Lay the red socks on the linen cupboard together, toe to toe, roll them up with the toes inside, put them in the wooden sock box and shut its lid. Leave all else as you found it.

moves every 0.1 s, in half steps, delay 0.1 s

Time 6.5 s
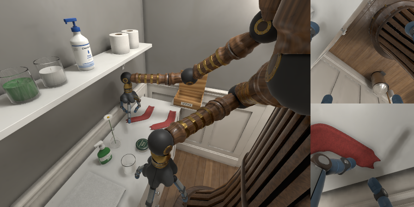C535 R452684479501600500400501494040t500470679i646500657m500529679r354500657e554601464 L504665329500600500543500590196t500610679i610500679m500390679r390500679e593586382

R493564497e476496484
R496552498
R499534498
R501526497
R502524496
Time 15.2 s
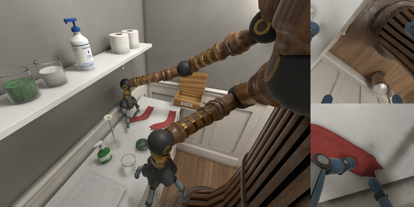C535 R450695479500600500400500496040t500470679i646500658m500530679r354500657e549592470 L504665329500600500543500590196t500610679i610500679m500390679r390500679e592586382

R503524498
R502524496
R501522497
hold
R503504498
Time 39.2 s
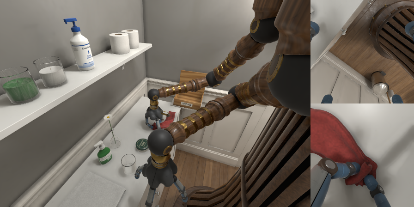C535 R498701458500600500406501466016t500482677i646500658m500518679r354500658e599611474 L504665329500600500543500590196t500610679i610500679m500390679r390500679e592587382

Rt500502501m500495500
Rt500502502m500495500
Rt500502502m500495500
Rt500497501m500494500
Rm500493500
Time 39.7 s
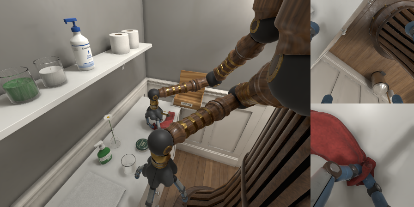C535 R498700458500600500406500466004t500488678i646500658m500512680r354500658e599611475 L504665329500600500543500590196t500610679i610500679m500390679r390500679e592587382

Rm500492501
Rt500503499m500495497r501500500
Rt500509497i497500503m501490492r505500505
Rt500515493i493500506m501485486r508500506
R491504494t500514493i491500507m500482486r508500506e482494502
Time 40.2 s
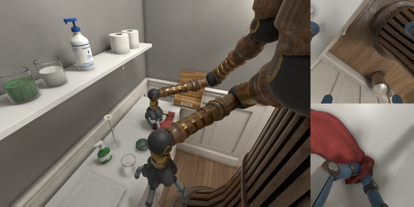C535 R498700457500600500406500466002t500486678i646500658m500507680r355500658e599611474 L504665329500600500543500590196t500610679i610500679m500390679r390500679e592587382

R468498487i492500506m500480487r510500508
R451494481i492500506r506500504
R444488478i492500505r503500502
R464478484499500506500i492500505
R498464497494500518500i492500505
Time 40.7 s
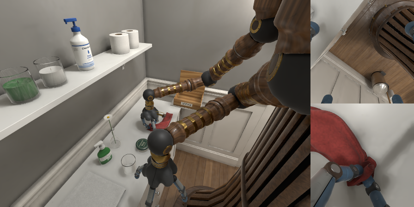C535 R487699454500600500406500466001t500489678i631500669m500510680r373500672e588610474 L503665329500600500543500590196t500610679i610500679m500390679r390500679e592587382

R526462507491502527500i492500505r498500498e590502517
R543470513490504530500i492500505e604486532
R551484513490502530500i492500504e607472540
R551498513488502531500e610470533
R547512511488502531500e609474517
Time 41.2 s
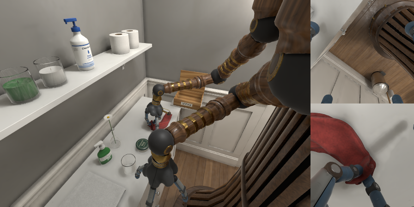C535 R494692456478597493408477468001t500489677i621500675m500510680r377500675e610607479 L504665329500600500543500590196t500610679i610500679m500390679r390500679e592586382

R540522508488502531500i497500501e597484501
R528524504491502527500i497500501e572486498
R515514502493502516500
hold
hold
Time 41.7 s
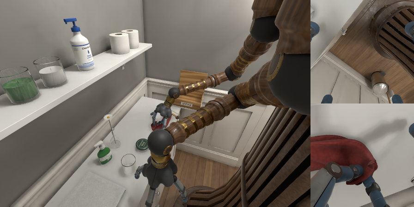C535 R502696458455588486416453473001t500490677i616500677m500510680r377500675e632603481 L504665329500600500543500590196t500610679i610500679m500390679r390500679e592587382

hold
R501498497503500493500t500509495i501500500m500480488r494500497
R501496497504500488500t500501497i511500495m500491492r486500490
R501494497504500488500t500490500i517500491m500508497r481500486
R500496496504500488500t500483502i522500487m500517499r486500490
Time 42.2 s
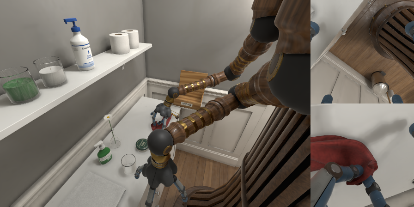C535 R502696458459590487414457473001t500489677i618500676m500510680r373500672e629603481 L504665329500600500543500590196t500610679i610500679m500390679r390500679e592587382

R498496497505500485500t500483503i518500488m500520501r488500490
R498496497505500485500t500490502i514500489m500515502
R501496497504500488500t500497500m500506501
R501496497504500488500t500501500i505500496
R501496497505500485500i505500496
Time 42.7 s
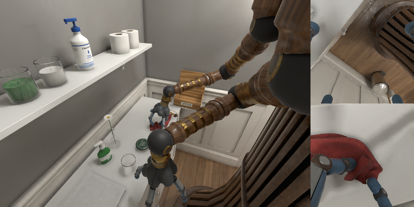C535 R502696458470595491409469472037t500471679i642500661m500528679r355500658e622602484 L503665329500600500543500590196t500610679i610500679m500390679r390500679e592587382

R498492497505500485500
R496476498507500481500
R493460497507500474500
R487456494510498468500
R479464492510498468500
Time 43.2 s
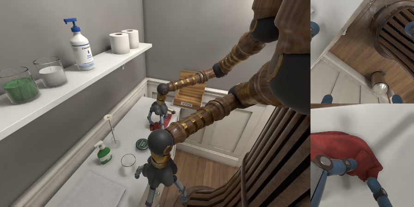C535 R502691459487599496405486470036t500473679i645500659m500528679r354500658e609600487 L504665329500600500543500590196t500610679i610500679m500390679r390500679e592587382

R472480501
R472494512501500497500
R484498512
R497498502501500502500
hold
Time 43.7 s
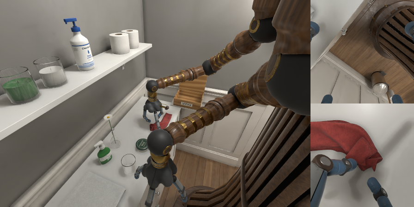C535 R496686461501600500405500469036t500473679i645500659m500528679r354500658e594596489 L504665329500600500543500590196t500610679i610500679m500390679r390500679e592586382

hold
R497508492504504488500t500497500m500502500
R496516486509506476500t500493500m500507500
R494520483508506471500
R495520484507506474500
